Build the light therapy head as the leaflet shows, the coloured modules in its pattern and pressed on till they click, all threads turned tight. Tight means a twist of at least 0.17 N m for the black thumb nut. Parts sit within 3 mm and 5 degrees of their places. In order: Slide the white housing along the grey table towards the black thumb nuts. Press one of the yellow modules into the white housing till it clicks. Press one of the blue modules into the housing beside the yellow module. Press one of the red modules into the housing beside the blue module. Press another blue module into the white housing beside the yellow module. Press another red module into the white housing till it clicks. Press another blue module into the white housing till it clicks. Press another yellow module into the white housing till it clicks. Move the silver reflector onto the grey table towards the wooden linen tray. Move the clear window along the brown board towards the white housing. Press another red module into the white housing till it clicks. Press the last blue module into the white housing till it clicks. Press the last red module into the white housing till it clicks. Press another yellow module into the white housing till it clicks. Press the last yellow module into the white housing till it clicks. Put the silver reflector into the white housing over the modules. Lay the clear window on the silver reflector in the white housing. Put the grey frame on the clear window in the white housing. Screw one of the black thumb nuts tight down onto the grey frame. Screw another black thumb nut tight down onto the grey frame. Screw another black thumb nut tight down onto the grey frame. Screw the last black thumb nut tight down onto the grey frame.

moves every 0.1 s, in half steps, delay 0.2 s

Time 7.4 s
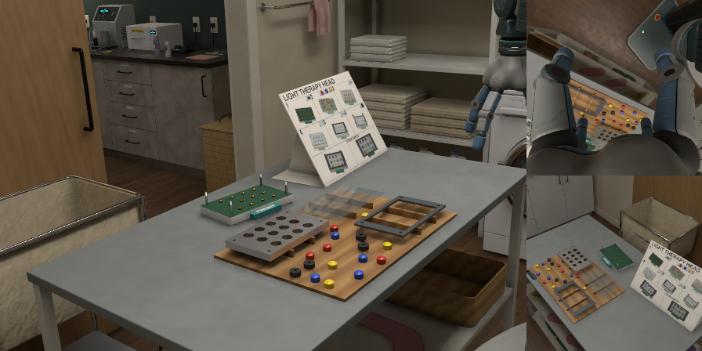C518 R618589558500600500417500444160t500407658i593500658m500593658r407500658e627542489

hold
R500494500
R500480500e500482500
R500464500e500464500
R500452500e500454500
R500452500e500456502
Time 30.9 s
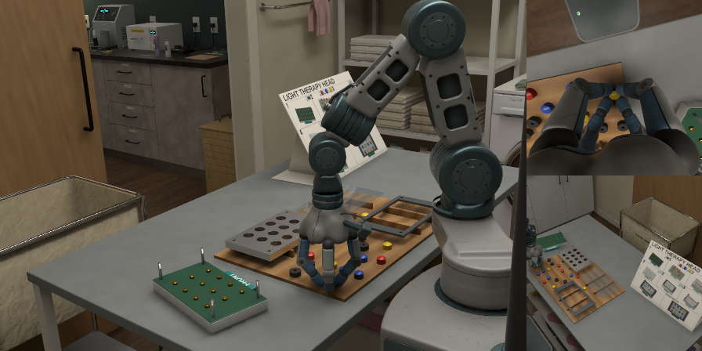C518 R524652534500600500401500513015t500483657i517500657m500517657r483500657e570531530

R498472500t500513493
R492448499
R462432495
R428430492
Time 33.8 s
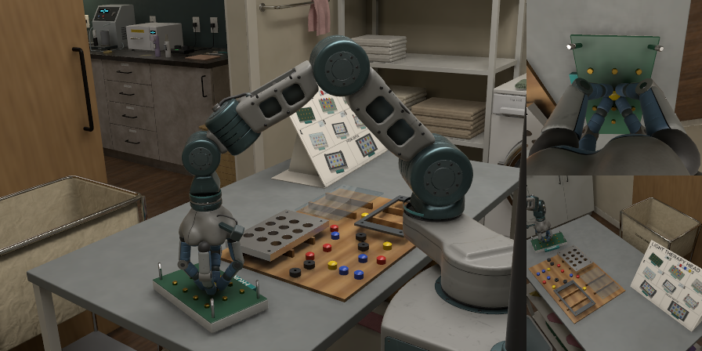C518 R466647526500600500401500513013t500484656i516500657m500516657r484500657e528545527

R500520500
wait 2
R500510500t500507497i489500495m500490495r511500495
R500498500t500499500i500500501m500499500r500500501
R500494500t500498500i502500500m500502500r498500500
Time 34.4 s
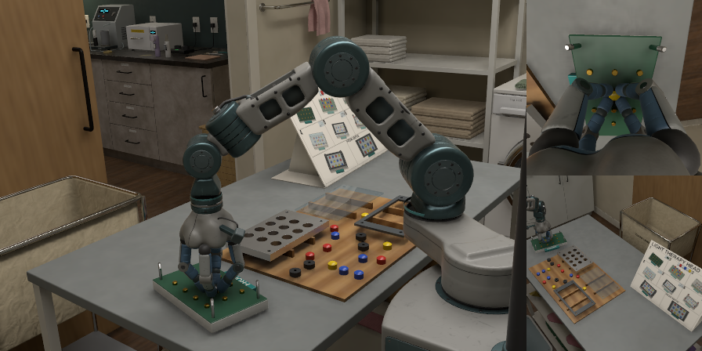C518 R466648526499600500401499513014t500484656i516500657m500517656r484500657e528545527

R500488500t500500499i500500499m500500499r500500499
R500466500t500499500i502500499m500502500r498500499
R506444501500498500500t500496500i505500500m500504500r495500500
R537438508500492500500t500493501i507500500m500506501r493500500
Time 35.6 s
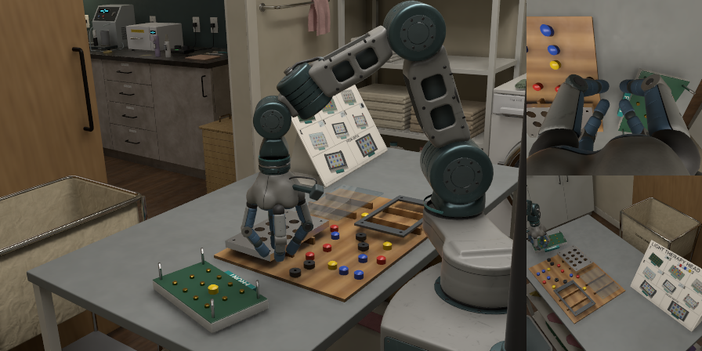C518 R502633534499600500400499491032t500474657i526500657m500526658r475500657e562532530

R619502527498480498500
R608504523498480498500
R590510520500482498500
R562516515500488498500
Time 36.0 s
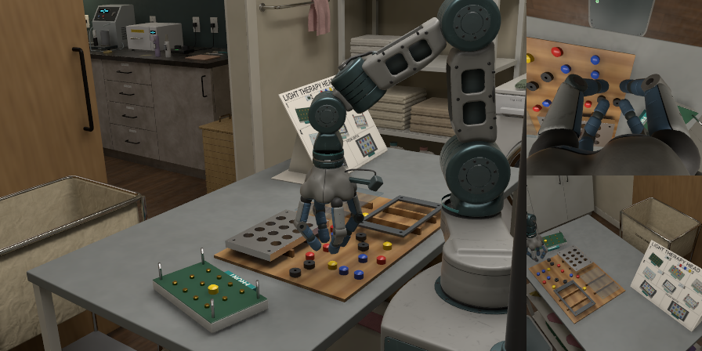C518 R527633540499600500403499475033t500474657i526500657m500526658r474500657e585529529

R539520509
R518514503
R506506501
hold
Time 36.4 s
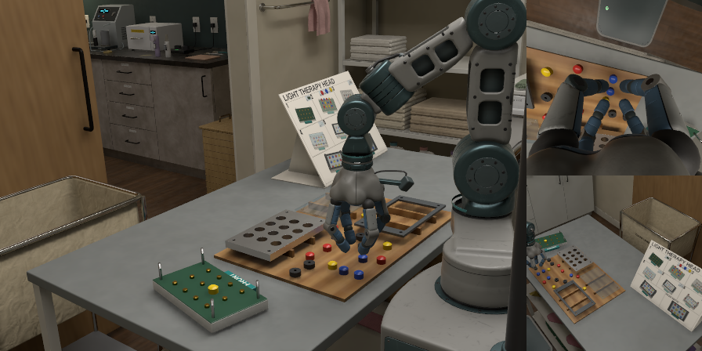C518 R539637542500600500405500468033t500474657i526500657m500526658r474500657e595529527

hold
hold
R500500500500512500500
R500500500500524500500
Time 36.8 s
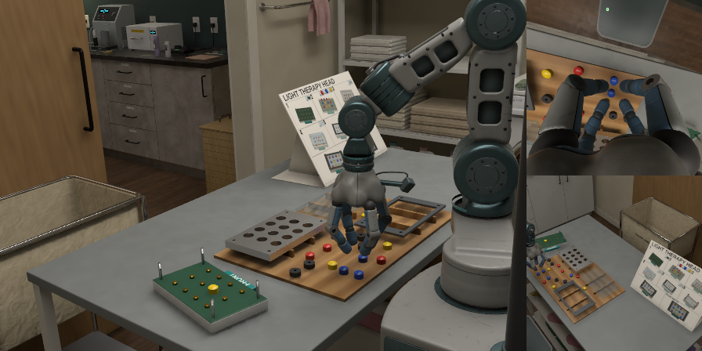C518 R540637542500600500405500468033t500474657i526500657m500526658r474500657e595529527

R500500500500528500500
R500500500500526500500
R500500500500516500500
hold
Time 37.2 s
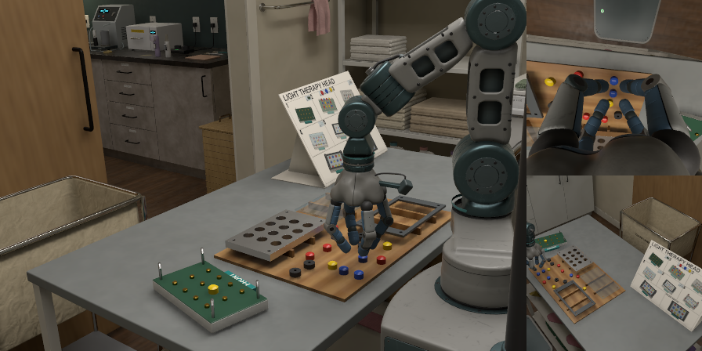C518 R540637542500600500401500484033t500474657i526500657m500526658r474500657e595529527

R500500500500502500500
hold
hold
R500528500
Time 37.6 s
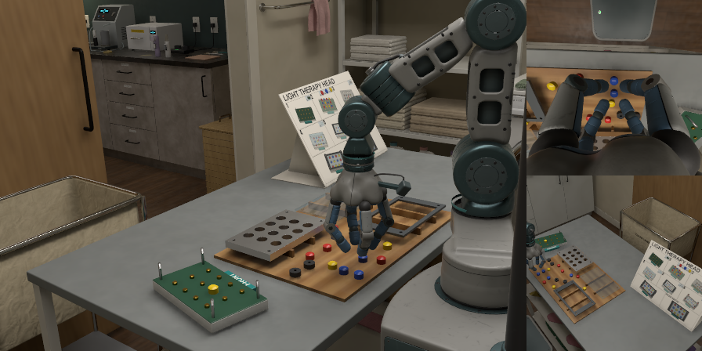C518 R540637542500600500401500489033t500474657i526500657m500526658r474500657e595529527

R500556500
R500564500e453506512
R502552500
R502536498
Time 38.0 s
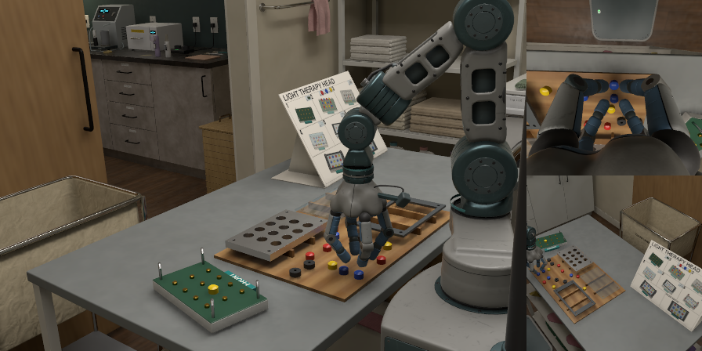C518 R540644542500600500401500489033t500474657i526500657m500526658r474500657e591529528

R500522500t500505500i496500500m500494500r504500500
R500512500
Rt500505500i496500500m500494499r504500500
Rt500505500i496500500m500494499r504500500
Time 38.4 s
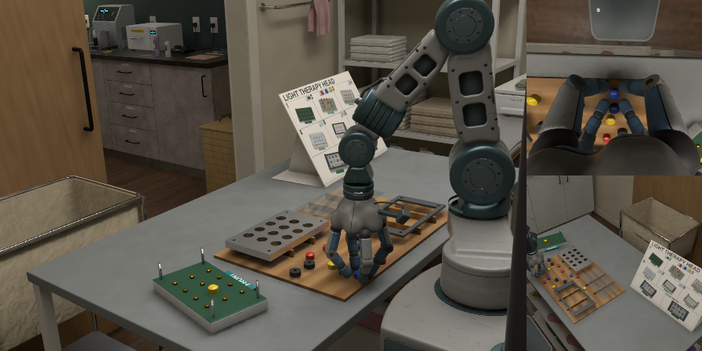C518 R540652542500600500401500489028t500477657i524500657m500523658r476500657e583530530

Rt500505500i496500500m500495500r504500500
Rt500505500i496500500m500496500r504500500
Rt500500499i496500500m500501500r504500500
Rt500499499i496500500r500500501
